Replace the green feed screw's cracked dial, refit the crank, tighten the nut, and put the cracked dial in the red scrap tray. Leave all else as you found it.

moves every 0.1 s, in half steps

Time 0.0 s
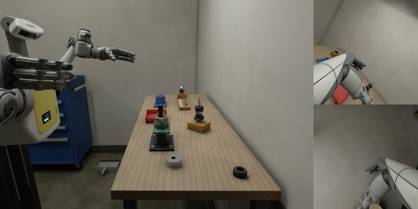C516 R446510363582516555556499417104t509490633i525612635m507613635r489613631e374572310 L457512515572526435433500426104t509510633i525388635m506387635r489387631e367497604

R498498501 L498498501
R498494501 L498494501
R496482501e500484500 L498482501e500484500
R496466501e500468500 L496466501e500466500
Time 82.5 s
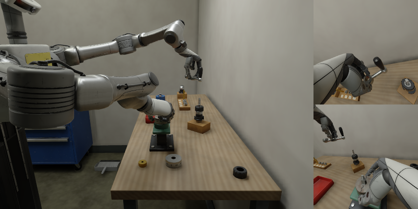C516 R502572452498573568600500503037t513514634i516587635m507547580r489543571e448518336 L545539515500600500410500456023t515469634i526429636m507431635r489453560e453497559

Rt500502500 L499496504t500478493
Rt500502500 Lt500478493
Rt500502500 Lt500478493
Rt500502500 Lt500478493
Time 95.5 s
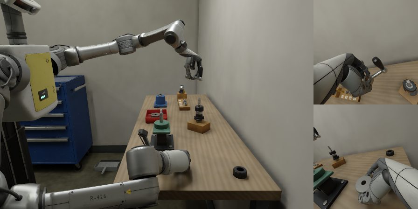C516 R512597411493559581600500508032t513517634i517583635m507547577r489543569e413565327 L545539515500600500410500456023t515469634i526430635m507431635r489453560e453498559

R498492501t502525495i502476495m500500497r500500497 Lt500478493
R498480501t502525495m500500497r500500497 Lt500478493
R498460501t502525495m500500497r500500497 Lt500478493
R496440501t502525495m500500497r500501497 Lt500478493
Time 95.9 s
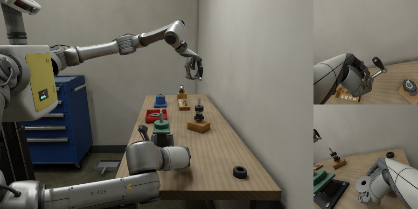C516 R512594411493559581600500508032t513517634i516583635m507547574r489543565e414563326 L546539515500600500410500456023t515469634i526430635m507431635r489453560e453498559

R496422508t502525495i503476495m500500497r500501497 Lt500478493m499508497
R493406522t502525495m500500497r500501497 Lt500478493
R488400538500502500500t502525495m500500497 Lt500478493
R484402555t502525495m500501498r500501498 Lt500478493
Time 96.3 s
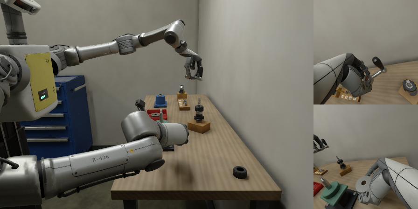C516 R510574417494559581600500507032t513517634i516583635m507547569r489545562e418550322 L545539515500600500410500456023t515469634i526430635m506432635r489453560e453497559

R482408568500502500500t501525495m500501498 Lt500478493
R481414575t501525495m500501499r499502499 Lt500478493
R477420583500502500500t501525495 Lt500478493
R476428585t501525495 Lt500478493
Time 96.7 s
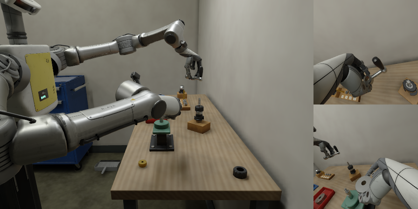C516 R507559431496559581600500506033t513517634i517583635m507548568r489547560e428535322 L545539515500600500410500456023t515469634i526430635m506432635r489453560e453498559

R476438587500504500500t501525495 Lt500478493
R476458587t501525495 Lt500478493
R479484576500504500500t501525495 Lt500478493
R485508548t501525495 Lt500478493
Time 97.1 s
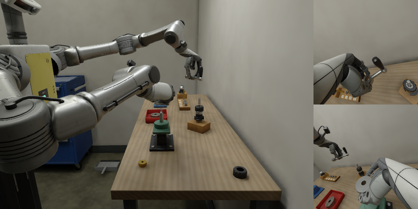C516 R502551450498559581600500503033t513517634i517583635m507548568r488547560e439533330 L545539516500600500410500456023t515469634i526430635m506432635r489453560e453497559

R492516520t501525495 Lt500478493
R493510505t501525495 Lt500478493
Rt501525495 Lt500478493
R496496499t502525495 Lt500478493
Rt502525495 Lt500478493
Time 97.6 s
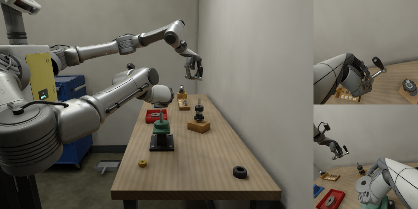C516 R502553451498559581600500503033t513517634i517583635m507548568r488547560e440535332 L545539515500600500410500456023t515469634i526430635m506432635r489453560e453497559

Rt502525495 Lt500478493
Rt502525495 Lt500478493
R496508501t502525495 Lt500478493
R496522501t502525495 Lt500478493
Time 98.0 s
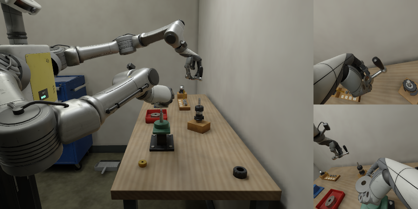C516 R502554452498559581600500503033t513517634i517583635m507548568r488547560e440536332 L545539515500600500410500456023t515469634i526430635m506432635r489453560e453497559

R496528501t502525495 Lt500478493
R496528501t502525495 Lt500478493
R496522501500500500500t502525495 Lt500478493
R497518499t502525495 Lt500478493
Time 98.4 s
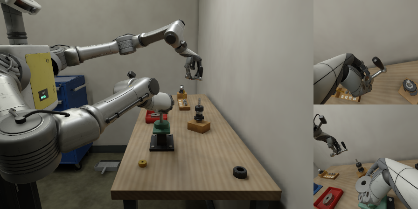C516 R502560452498559581600500503033t513517634i517583635m507548568r488547560e439540332 L545539515500600500410500456023t515469634i526430635m506432635r489453560e453497559

R497518499t502525495 Lt500478493
R496522501t502525495 Lt500478493
R496528501t502525495 Lt500478493
R496532501t502524495 Lt500478493
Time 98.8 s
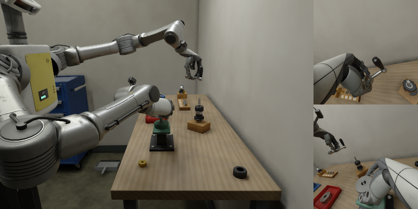C516 R502565452498559581600500503032t513517634i517583635m507548568r488547560e438542333 L545539515500600500410500456023t515469634i526430635m506432635r489453560e453497559

R496530501t502525495 Lt500478493
R496520501t502525495 Lt500478493
R496510501t502524495 Lt500478493m501508497
R496502501t502524495 Lt500478493
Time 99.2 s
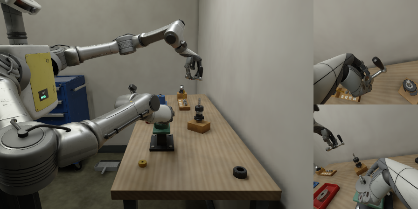C516 R502572452498559581600500503032t513517634i517583635m507548568r488547560e437546333 L545539515500600500410500456023t515470634i526430635m506432635r489453560e453497559

Rt502524495 Lt500478493
Rt502524495 Lt500478493
R496500501t502522496i502478496 Lt500478493
R496498501t501510499i501490499 L490498491500502500500t500478493
